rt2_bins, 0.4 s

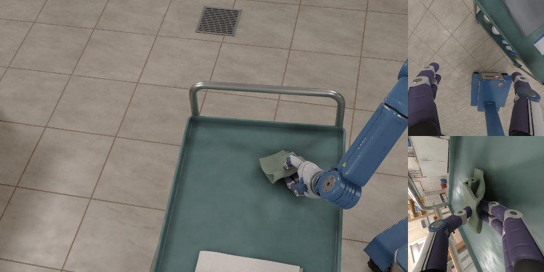R 626 -267 852, -1 -80 -60, 2 60 -80, 8, tips 0 -14 145, 12 11 145, -12 12 145. L 659 225 826, 0 0 -100, 0 -100 0, 126, tips 0 75 145, 12 -74 147, -12 -74 147. Camera 1274 558 2261, -29 -57 -77, -85 52 -7

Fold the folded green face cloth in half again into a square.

0 128 131 122 130 128 128 255 128 128 128 128 128 128 128 128 128 128 128 128 128 128 128 0 128 128 128 128 128 128 128 128 128
